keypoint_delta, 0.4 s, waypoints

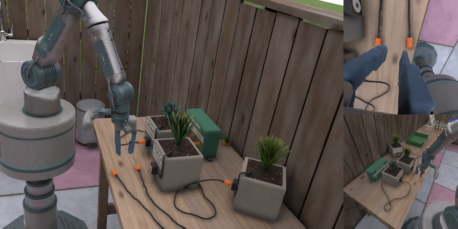R -117 729 1177, 5 100 -1, -98 5 -21, 30. Base. Camera 1646, 5 42 91, 99 -12 0

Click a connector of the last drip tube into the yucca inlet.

R507539466451508503465489470 B500500500
